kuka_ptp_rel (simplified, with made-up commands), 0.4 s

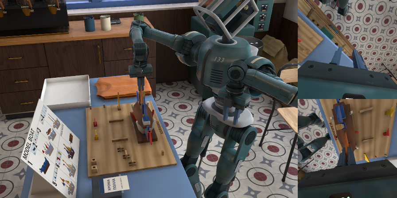R joints 113 54 -103 121 -76 87 -4, 379 -203 1100, 1 1 -100, 93 -36 0, 4. L joints 114 82 -85 137 -66 107 -106, 270 299 1154, -1 0 -100, -26 96 0, 32. Torso joints 465. Base. Camera 1048 955 1809, -45 -74 -50, -85 53 -1

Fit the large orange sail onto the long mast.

R: PTP_REL {A1 -0.77, A2 0.14, A3 -0.44, A4 0.24, A5 -0.95, A6 -0.71, A7 0.05}
R: GRIP(0.2)
L: PTP_REL {A1 0.01, A2 -0.04, A3 0.01, A4 0.01, A5 0.02, A6 0.00, A7 0.05}
